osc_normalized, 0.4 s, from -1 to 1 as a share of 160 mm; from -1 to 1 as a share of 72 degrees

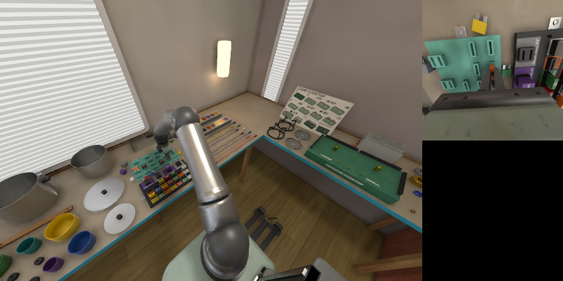R 650 -77 48, -1 0 -100, -100 0 1, 7. Base. Camera -4 96 772, 56 -47 -68, -65 -76 0

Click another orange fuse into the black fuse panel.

[-0.274, -0.003, 0.220, 0.000, 0.000, 0.000, 0.99, 0.000, 0.000, 0.000]
